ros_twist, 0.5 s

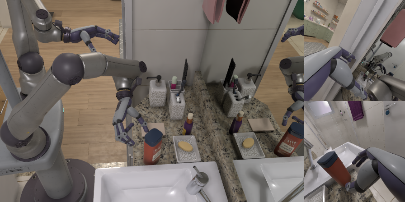R 456 -309 99, 51 -64 -58, -79 -61 -1, 65, tips 16 11 137, 26 92 138, 6 92 138, -11 30 88. L 379 42 263, 69 -63 -36, -71 -69 -14, 106, tips 17 12 136, 28 -115 137, 6 -116 138, -18 -116 134. Camera 353 -892 883, 17 68 -71, 98 -20 5

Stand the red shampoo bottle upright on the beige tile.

right_twist: {linear: {x: 0.037, y: -0.051, z: -0.039}, angular: {x: 0.00, y: 0.00, z: 0.00}}
right_gripper: {position: 0.074}
right_thumb: {thumb_x: 0.000, thumb_y: -0.005, thumb_z: 0.000}
right_index: {index_x: 0.000, index_y: 0.005, index_z: 0.000}
right_middle: {middle_x: 0.000, middle_y: 0.005, middle_z: 0.000}
right_ring: {ring_x: 0.000, ring_y: 0.000, ring_z: 0.000}
left_twist: {linear: {x: 0.000, y: 0.000, z: 0.000}, angular: {x: 0.00, y: 0.00, z: 0.00}}
left_gripper: {position: 0.106}
left_thumb: {thumb_x: 0.000, thumb_y: 0.000, thumb_z: 0.000}
left_index: {index_x: 0.000, index_y: 0.000, index_z: 0.000}
left_middle: {middle_x: 0.000, middle_y: 0.000, middle_z: 0.000}
left_ring: {ring_x: 0.000, ring_y: 0.000, ring_z: 0.000}
